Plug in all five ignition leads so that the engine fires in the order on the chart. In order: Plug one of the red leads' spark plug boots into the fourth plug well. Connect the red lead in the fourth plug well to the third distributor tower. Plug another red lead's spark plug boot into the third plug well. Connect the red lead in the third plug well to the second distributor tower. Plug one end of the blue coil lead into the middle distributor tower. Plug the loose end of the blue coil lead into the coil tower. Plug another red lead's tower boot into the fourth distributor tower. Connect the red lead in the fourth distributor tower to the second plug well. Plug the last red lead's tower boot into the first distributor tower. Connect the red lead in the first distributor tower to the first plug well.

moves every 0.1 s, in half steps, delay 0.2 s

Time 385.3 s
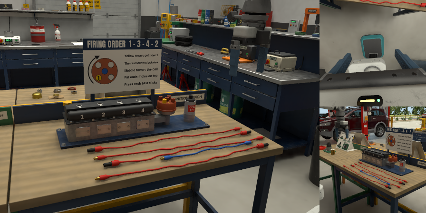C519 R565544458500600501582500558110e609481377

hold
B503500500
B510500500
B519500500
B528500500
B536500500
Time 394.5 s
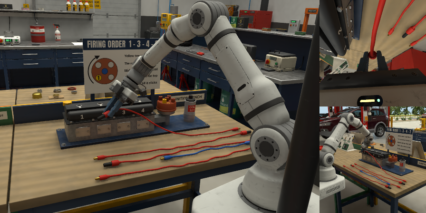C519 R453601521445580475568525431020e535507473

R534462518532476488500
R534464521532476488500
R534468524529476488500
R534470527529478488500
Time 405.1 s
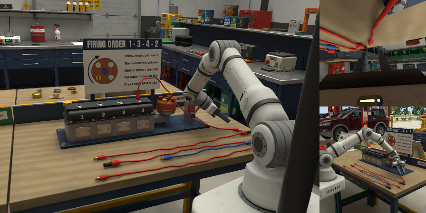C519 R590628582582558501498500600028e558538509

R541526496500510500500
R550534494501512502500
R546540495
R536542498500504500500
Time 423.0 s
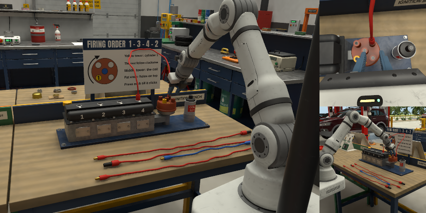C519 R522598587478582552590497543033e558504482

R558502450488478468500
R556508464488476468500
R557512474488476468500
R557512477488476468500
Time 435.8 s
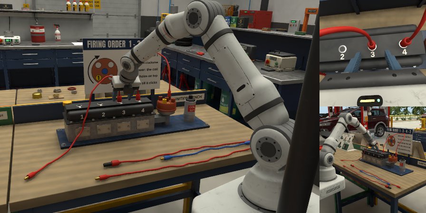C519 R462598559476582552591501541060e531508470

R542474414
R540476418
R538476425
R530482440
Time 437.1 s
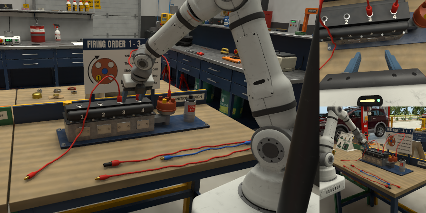C519 R475589529476582552591501541060e547490448

R465512475480508499500
R453514467472510498500
R445518461466512498500
R441518456465514499500
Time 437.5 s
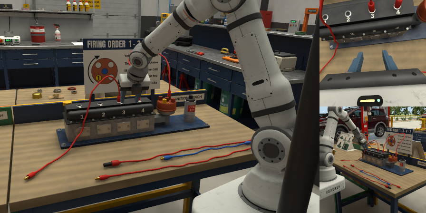C519 R471591527478586547593503538044e544491449

R440518454463514500500
R440516454463514500500
R441516456463514500500
R441516456463514497500
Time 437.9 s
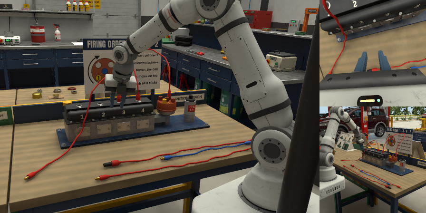C519 R459594519482595526596511527028e535496453

R441514456463514497500
R441516456465514499500
R441518456463516500500
R442520457463516500500
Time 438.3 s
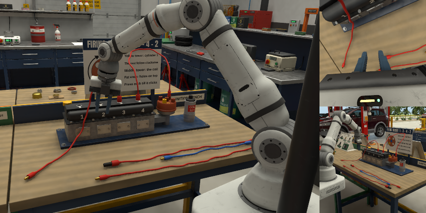C519 R447597510484599503598515513028e526504458

R445522461463514500500
R446526462465514499500
R449530462465514499500
R449532462463514500500
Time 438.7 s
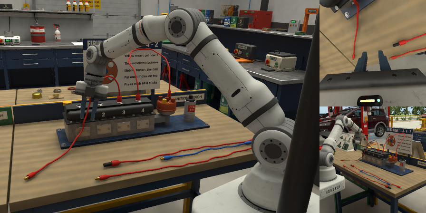C519 R435601502483596479599517499028e516515463

R450536464463514500500
R451538465463516500500
R453540467465516499500
R454542468465514499500
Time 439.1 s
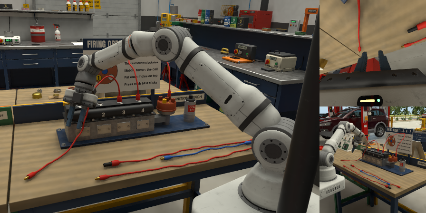C519 R424608494480588457598515484028e508528469

R456546467463514500500
R457548469463514500500
R460544472465514499500
R462538475467514499500
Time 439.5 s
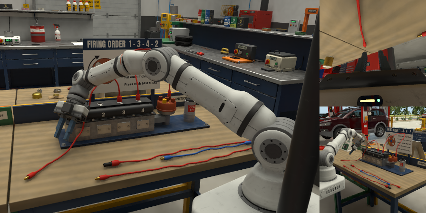C519 R414617488475575439595509471028e501545473

R470530481476512500500
R481520487484508500500
R491508492
hold
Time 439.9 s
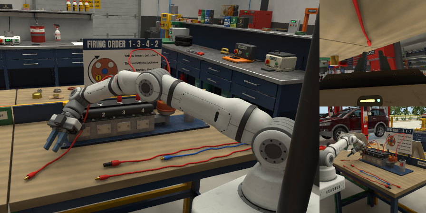C519 R406625483469560426592501462028e497561476

R500500500498500501500
hold
hold
R494504490
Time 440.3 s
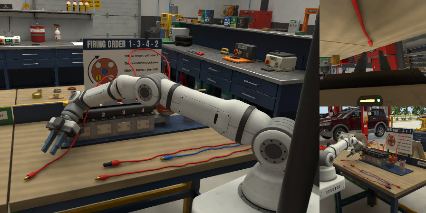C519 R405626482468557425592500460028e496564476

R486508475502498499500
R476516460
R470522450500496500500
R471530445500496500500
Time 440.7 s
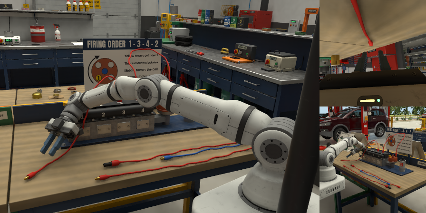C519 R404627480468557425592500461028e496565475

R473536447
R480538459
R488538471
R494532484
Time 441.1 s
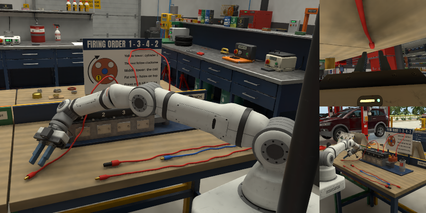C519 R397633470470558424593500463028e492572470

R498524491
hold
R502506499500498500500
hold
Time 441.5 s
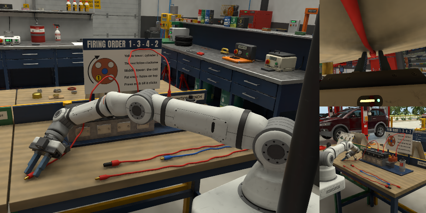C519 R396639466470558424593500463028e490576468

hold
R500506497500500500472
hold
hold
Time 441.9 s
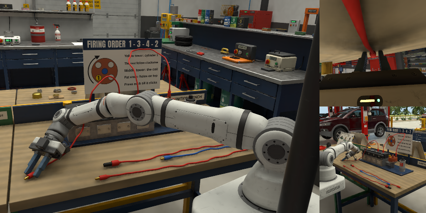C519 R396639466470557424593500464028e490577468

R502504499500500497500
hold
hold
R503502497
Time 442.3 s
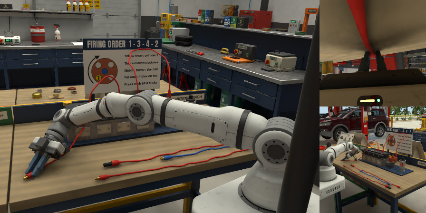C519 R395639466469557424593501463015e490577468

R503488497503498497500
R504466499509496498500
R507434505514494501500
R513414512520494501500
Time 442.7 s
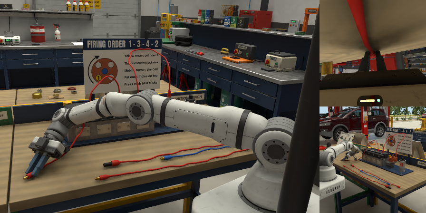C519 R395638466471558424593500464015e490576468

R530414529524492500500
R551422546527490501500
R566434562528488502500
R574442568530488501500
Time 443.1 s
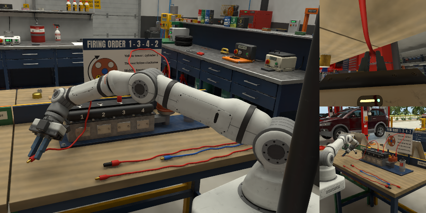C519 R400622470474569432595505469015e492558466

R579448570530488501500
R577448571530488501500
R578446572530488501500
R576446572530490501500
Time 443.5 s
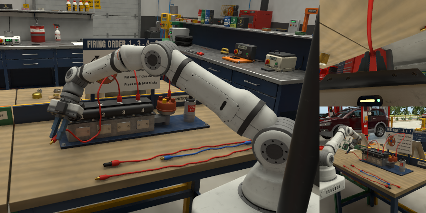C519 R415611483478581446597512478015e501537467

R577446574530490501500
R576448572530488501500
R578448572530488501500
R577446571528490499500
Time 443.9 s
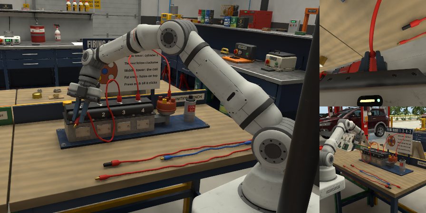C519 R431600497481590462598516488015e513521467

R577446574530490501500
R577450574531490499500
R578458575531488499500
R579466580530488501500
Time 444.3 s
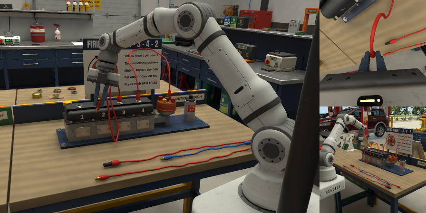C519 R448589512483596480598518499015e524509465

R582476583530488501500
R583484584531490502500
R583492584533490501500
R582502585533490501500
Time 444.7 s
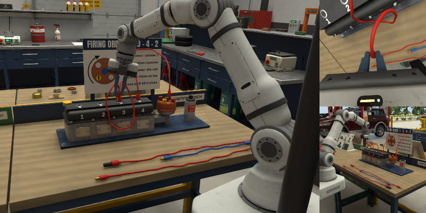C519 R465583527484599499598516511015e535501463

R580510587530488501500
R580516587530488501500
R582518585530490501500
R580518584530490501500
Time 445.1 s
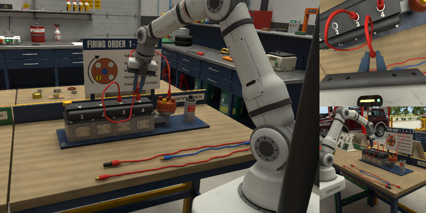C519 R482584544482597519597513522015e544497463

R579518585530490501500
R576518585528490502500
R572518586528490502500
R562518590528492502500
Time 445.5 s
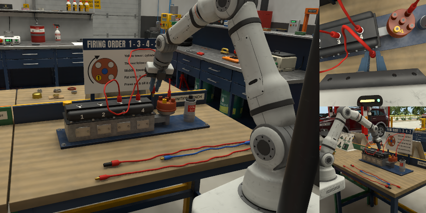C519 R499587561480591537594508532015e551496466

R536516593525492502500
R509512593520494501500
R487510586515496503500
R475506572511496501500
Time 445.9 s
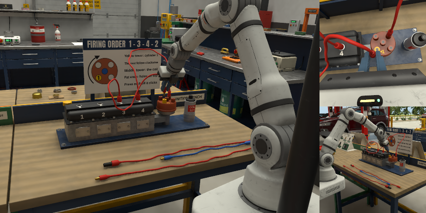C519 R510591579477583551592502539015e555498473

R478504548
R484500527504500502500
R492498512
R497498503
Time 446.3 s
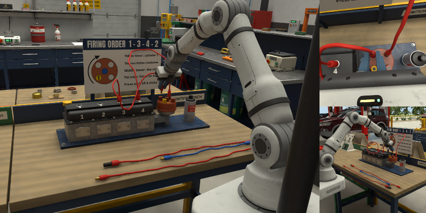C519 R507592592476580555591499541015e553506482

hold
hold
hold
hold
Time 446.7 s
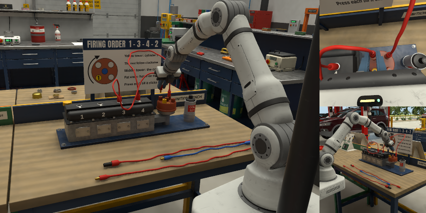C519 R506592593475579556591500541015e552506483

R500510500502500499500
R502520499
R502526499503500500500
R502522499503500500500
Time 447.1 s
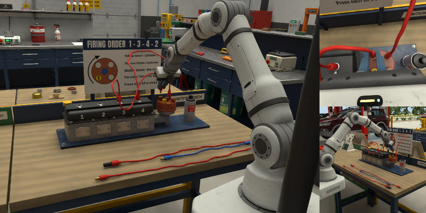C519 R506593593476579557591499541015e552507483

R500518500
R500518500
R500522500
R502528499
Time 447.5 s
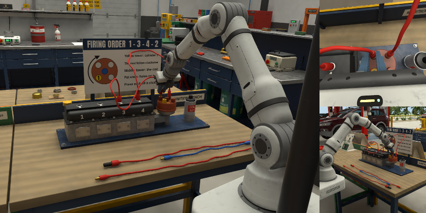C519 R506597593476578558591498541015e551508484

R502532499
R502536499
R500532500
hold
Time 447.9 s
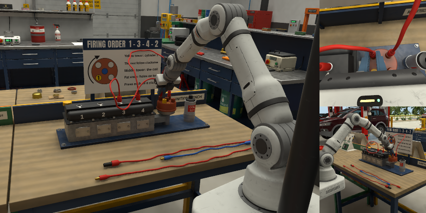C519 R506601593475577559591499541015e551509485

R500520500
R500514500
R500506500
R500500500
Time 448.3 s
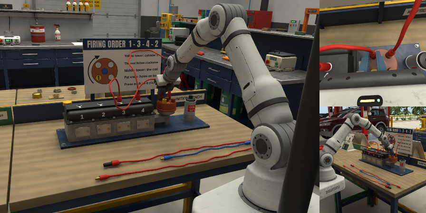C519 R506601593475576559591498541015e551509485

hold
hold
R502500499500500500514
hold
hold
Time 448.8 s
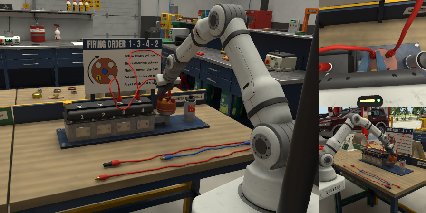C519 R506601593475578558591498541015e551509485

R500498500
R500498497
R507494483
R517488467
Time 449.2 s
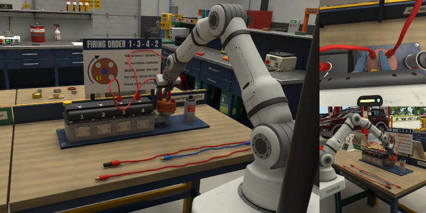C519 R506601593475578558591498541029e551509485

R528480447499498496500
R536478429496494493500
R546480418494488484500
R554482416490484477500
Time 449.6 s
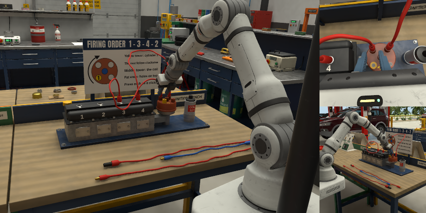C519 R509599587476578558591498541029e553504480

R560488429489480472500
R562494444488480471500
R561502455488478468500
R558502460488478468500
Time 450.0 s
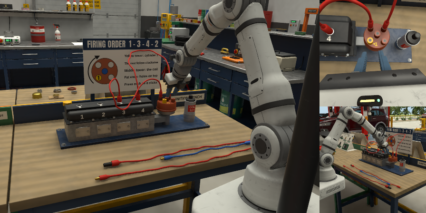C519 R519595571482584551585488551029e558495469

R560502462488478468500
R562500465488480468500
R562502465488480468500
R559502467488480468500
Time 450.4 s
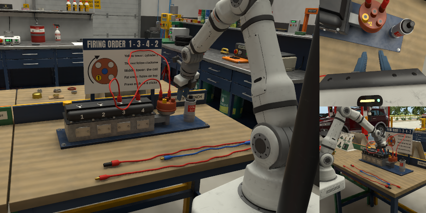C519 R529595563492590543574477563029e562492464

R559502467489478469500
R561502466488478471500
R561500466488480471500
R561500466488480468500
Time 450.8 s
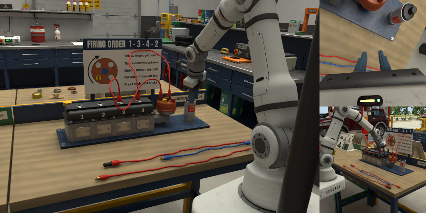C519 R543596554508594534556467576029e564490461

R559504467488478468500
R557508472489478469500
R554512474489480469500
R553514475489480469500
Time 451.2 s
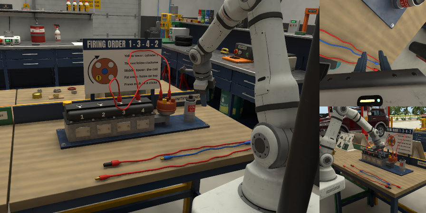C519 R555596547523593528536465587029e565489458

R550518478488478468500
R548522482488478468500
R546528486489480469500
R545534488489480469500
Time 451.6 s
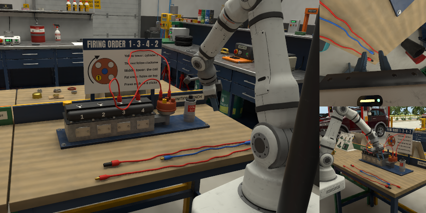C519 R566599542539589525515467593029e566489459

R542536490489478469500
R539540493489478469500
R536544496489480469500
R537548497489480469500
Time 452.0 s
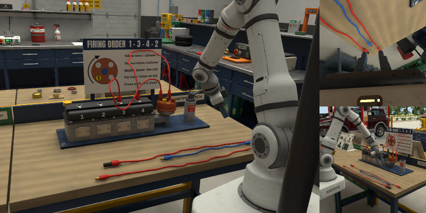C519 R575606539553581525494474596029e564491464

R534550500489478469500
R534550500489478469500
R530548501491480471500
R527544501491482474500
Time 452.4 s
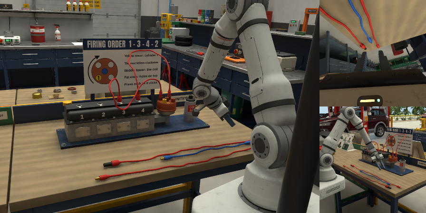C519 R582615538566570528475486596029e560497473

R521534500493486480500
R516522500495490485500
R507510499
R502504499500498497500
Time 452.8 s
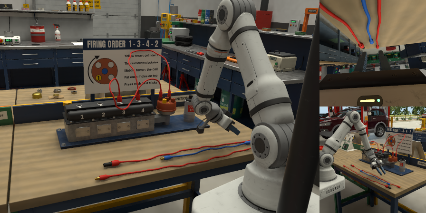C519 R588624538574560532461498592029e557505483

hold
hold
R518506506500500500494
R535514512
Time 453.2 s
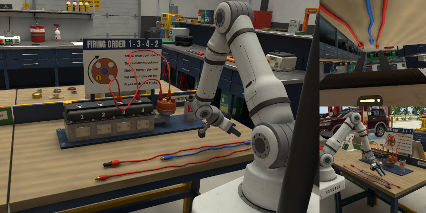C519 R589626538575557533459500591029e556507485

R557526520
R563536524501500502504
R561544524
R550546521500500500500
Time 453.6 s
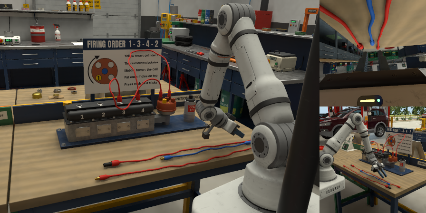C519 R595629540575557533459500591023e559509488

R529540512
R512532505
hold
R502510499
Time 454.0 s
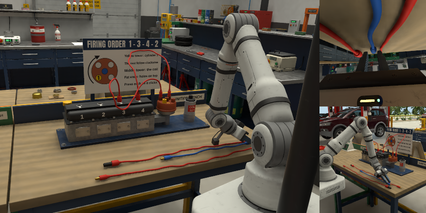C519 R605638544575557533460500591023e565516496

hold
hold
hold
R500494500496500501505
